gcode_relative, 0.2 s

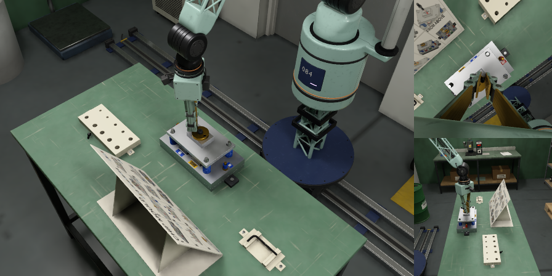R 768 -33 154, -1 0 -100, -75 -67 1, 13. Base. Camera 1390 741 1198, -44 -50 -75, -74 67 -1

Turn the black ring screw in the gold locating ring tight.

G91 G1 X-2.8 Y-1.8 Z0.0 A0.0 B0.1 C-17.0 S0.5
